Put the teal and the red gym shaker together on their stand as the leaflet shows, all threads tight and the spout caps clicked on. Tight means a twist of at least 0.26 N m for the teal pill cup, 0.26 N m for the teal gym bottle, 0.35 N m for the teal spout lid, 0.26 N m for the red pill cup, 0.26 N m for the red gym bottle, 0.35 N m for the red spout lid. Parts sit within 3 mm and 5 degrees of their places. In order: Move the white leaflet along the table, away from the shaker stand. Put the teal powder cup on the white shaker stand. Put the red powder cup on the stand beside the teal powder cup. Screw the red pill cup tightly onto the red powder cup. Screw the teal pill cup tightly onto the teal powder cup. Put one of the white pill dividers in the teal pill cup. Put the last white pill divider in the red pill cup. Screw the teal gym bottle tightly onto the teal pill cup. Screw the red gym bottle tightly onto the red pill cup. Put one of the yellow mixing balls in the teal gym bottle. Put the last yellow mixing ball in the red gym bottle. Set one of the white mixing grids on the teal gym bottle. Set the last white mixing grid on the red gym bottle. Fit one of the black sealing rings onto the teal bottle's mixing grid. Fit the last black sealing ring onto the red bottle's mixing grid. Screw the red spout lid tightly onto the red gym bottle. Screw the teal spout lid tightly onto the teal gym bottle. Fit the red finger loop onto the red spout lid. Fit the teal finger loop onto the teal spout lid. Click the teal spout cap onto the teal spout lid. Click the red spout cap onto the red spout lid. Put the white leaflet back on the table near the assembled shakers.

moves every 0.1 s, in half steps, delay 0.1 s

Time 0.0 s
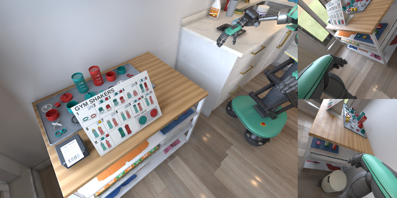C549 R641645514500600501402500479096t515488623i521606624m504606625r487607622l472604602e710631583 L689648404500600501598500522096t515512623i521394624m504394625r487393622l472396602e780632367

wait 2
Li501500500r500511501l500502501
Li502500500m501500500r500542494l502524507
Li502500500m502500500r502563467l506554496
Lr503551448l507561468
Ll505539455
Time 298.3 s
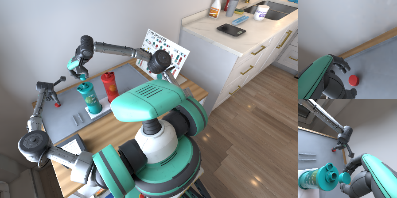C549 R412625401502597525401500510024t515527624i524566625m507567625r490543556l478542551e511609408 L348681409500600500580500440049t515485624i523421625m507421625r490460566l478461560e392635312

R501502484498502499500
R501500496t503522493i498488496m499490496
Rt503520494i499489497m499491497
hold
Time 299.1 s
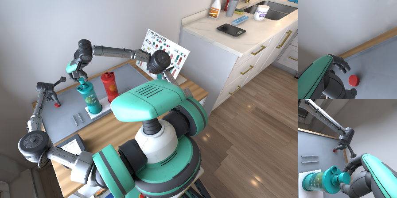C549 R412626398503597524401500512025t516526624i524566625m506567625r490543556l478542551e510609407 L347681409499600500580500440049t515485624i523421625m507421625r490460566l478461560e392635312

R501522498e507500504 L493516500
R500518500e505500503 L493520500
R500512500 L496522499
L500522500
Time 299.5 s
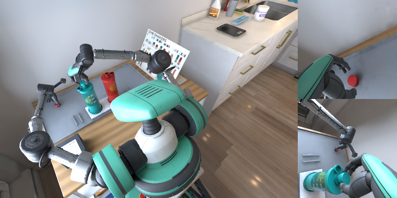C549 R412631398503597524401500512025t516526624i524566625m506567625r490543556l478542551e511609408 L346685410500600500580500440049t515485624i523421625m507421625r490460566l478461560e392637313

L500522500
L500516500
L500508500
L501504498
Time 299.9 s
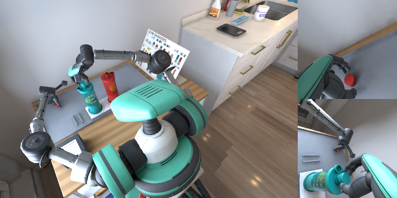C549 R412631398503597524401500512025t516526624i524566625m506567625r490543556l478542551e511610409 L346689410500600500580500440049t515485624i523421625m507421625r490460566l478461560e392639313

Rt501520494
hold
hold
R501504498
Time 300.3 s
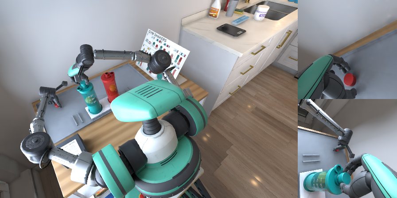C549 R412631398503597524401500512025t515526624i524566625m506567625r490543556l478542550e511610409 L346690410500600500580500440049t515485624i523421625m507421625r490460566l478461560e391639312

R501508498
R500510500
R500512500
R501514498
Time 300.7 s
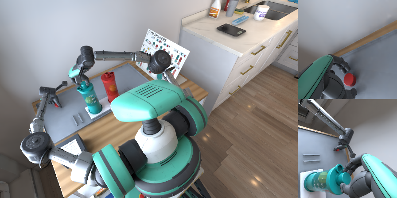C549 R412633398503597524401500512025t515526624i524566625m506567625r490543556l478542551e511610409 L346690410500600500580500440049t515485624i523421625m507421625r490460566l478461560e391639312

R501516498t503522493i498488496m500489496
R500516500t503525492i497486496m500488495
Rt504528490i497485495m500486494
R500508500t504529489 L499500502
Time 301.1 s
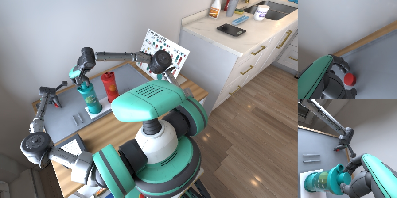C549 R412634398502597524401499513025t514527624i523565625m506567625r490543556l478542551e512611410 L346689409499600500580500440049t515485624i523421625m507421625r490460566l478461560e391639312

R500502500
R500498500501500498500t505529490
R500496500
hold
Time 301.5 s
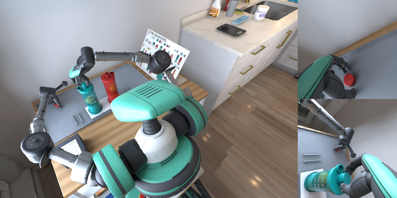C549 R412634398503597524401500513025t515526624i523565625m507567625r490543556l478542550e511611410 L346690410500600500580500440049t515485624i523421625m507421625r490460566l478461560e391639313

R501496498t504522493i499489497m499490496
Rt503520494i499490497m499491497
hold
hold
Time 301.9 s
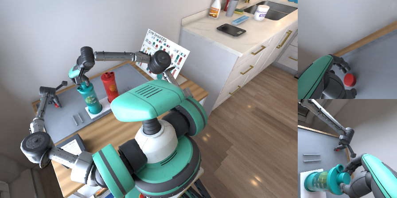C549 R412633398503597524401500513025t515526624i523566625m506567625r490543556l478542550e511611409 L346690410500600500580500440049t515485624i523421625m507421625r490460566l478461560e391639313

Rt501514497i499493498m500493498 Lt500496500i500504500m500504500
Rt500503500i500498500m500498500 Lt500490500i500509500m500509500
Rt500499500i500501500m500501500 Lt500488500i500512500m500512500
Rt500499500i500502500m500502500 Lt500489500i500512500m500511500
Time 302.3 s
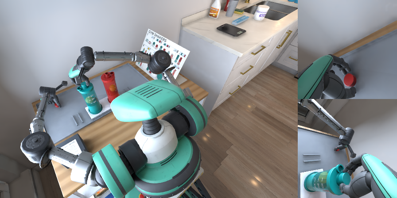C549 R412633398503597524401500513027t515525625i523566625m506567626r490543556l478542550e511611409 L346689410500600500580500440037t515479624i523427625m507427625r490460566l478461560e391639313

Rt500499499m500502499 Lt500496499i500502499m500502499
Rt500498500i500502500m500502500 Lt501486496i499505498m499505497r500500498l501500498
Rt500494500i500507500m500506500r500499502l500499501 Lt502474491i499510496m499510495r500500497
Rt500493500i500507500m500507500r500496504l501497503 Lt503472490i498514496m499513495l501500497
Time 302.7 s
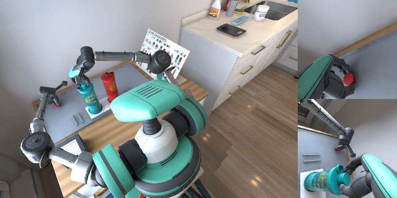C549 R412633398503597524401500513032t515523624i523569625m506570625r490543556l478542551e511611409 L346690410500600500580500440026t515473624i523432625m506432624r490460565l479461559e391639313

Rt500495500m500505500r500499505l500498504 Lt502473490i498515496m500514495r500500497l501500497
Rt500498500i500502500r500499503l501499506 Li498515496m500515495r500500497
R500496500i500501500r500501505l501500505 L500496500r500500497l501500498
R500488500 L501488498t502473490r500500497l500500498
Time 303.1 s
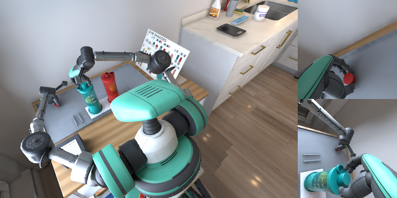C549 R412633398503597524401500513044t515517624i523575625m506576625r490541561l478540556e511611409 L346690410500600500580500440024t516472624i524433625m506432625r490460561l479461556e391639313

R501478498l500500502 L501476498e503486499
R503468499r500500502 L501466498r500499497l500500498e504480501
R503466499l500500501 L502462501
R501474498r500499501 L502472501
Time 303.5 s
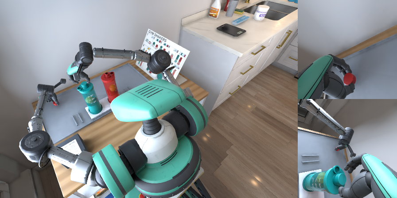C549 R412628398503597524401500513044t515517624i523576625m506576625r490541565l478539559e511609408 L346684409499600500580500440024t516472624i524433625m506433625r490460558l479461553e392636312

R498484499r500499501 L500480500r500499499l500499499
R500492500
hold
L502498501r500499499l500499499
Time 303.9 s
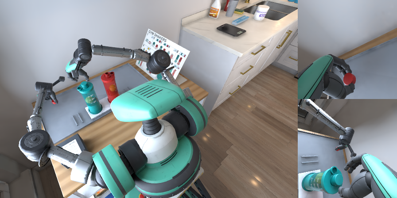C549 R412625398503597524401500513044t515517624i523576625m506576625r490540566l479539559e510608406 L346681410499600500580500440024t516472624i524433625m506433625r490459557l478460552e392635313

hold
R502500504 L503496499
R508500513 L510488499r499499499l500499499
R519500529497500501500 L521474502501502498500
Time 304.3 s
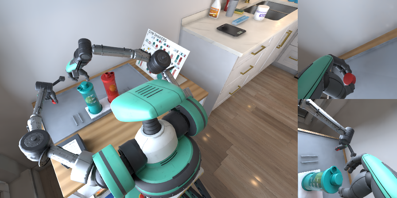C549 R412625399503597524401500513044t515517624i523576625m506576625r490540566l479539559e510608406 L346681410500600500580500440024t516472624i524433625m506433625r490458556l478459551e392635313

R535498552494502501500e537506531 L536456504
R548500572492504502500e552510541 L551442507500504500500
R558498586490504501500e558518546 L564430509500506500500
R563498594488504500500e560524544 L573424510500508500500
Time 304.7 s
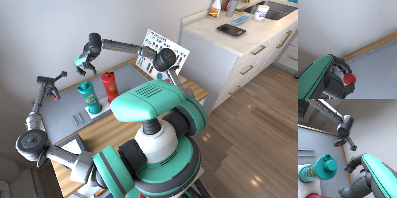C549 R420625411502598520401499514044t515517624i523576625m506576625r490540566l479539559e518610413 L355670411500600500578500438024t516472624i524433625m506433625r489457556l478458550e393632312

R563500597489504502500e559526541 L577426507500508500500
R561502596489504502500e553526535 L578428509498508499500
R561500596487504501500e549524528 L580426510498508499500
R563500597487504501500e542522523 L580428510500508500500
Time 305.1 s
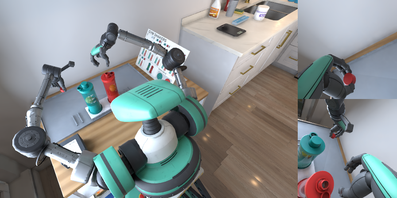C549 R434626432501599511402499517044t515517624i523576625m506576625r490540566l479539559e530615422 L371654413500600500575500433024t516472624i524433625m506433625r489457556l478458550e395624311

R563500597490504501500e536520519 L580430510500508500500
R561500593490504501500e529518514 L578430509498508499500
R553500583492504502500e522514510 L581432508498508499500
R544500567493504503500 L583434509500508500500
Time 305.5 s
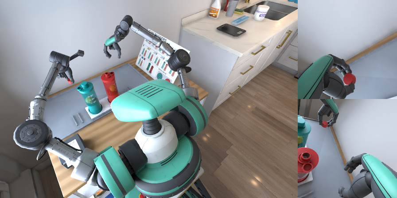C549 R447626452500600503402500520044t515517624i523576625m506576625r490540566l479539559e539620426 L389639414500600500571500429024t516472624i524433625m506433625r489457556l478458550e400617314

R531498547 L587440510501508498500
R518498527498500499500 L592448510501508498500
L596458511500508500500e535468523
R502500501 L600470511498508499500e537470524
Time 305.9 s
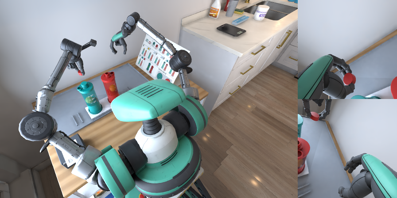C549 R453626461500600500402500521044t515517624i523576625m506576625r490540566l479539559e541621427 L408627417500600501566501425024t516472624i524433625m506433625r489457556l478458550e406610318

L603484511498508499500e534478525
L599494510500506500500e530484524
L584502510500506500500e526488522
L569504507e522490517
